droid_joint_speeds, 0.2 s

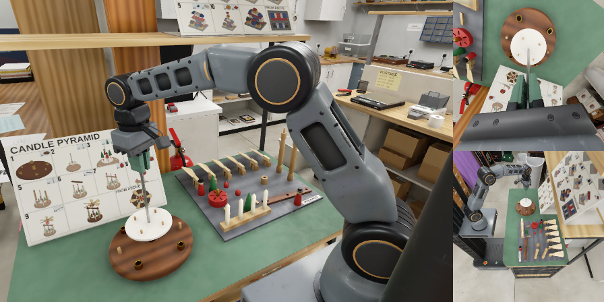R joints -36 32 76 0 73 1, 484 314 284, 0 0 -100, -57 82 0, 8. Torso joints 586. Base. Camera -103 389 622, 78 -42 -47, -47 -88 2

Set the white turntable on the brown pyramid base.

[0.00, 0.01, 0.05, 0.00, -0.07, 0.00, 1.00, 0.000, 0.000, 0.000, 0.00]
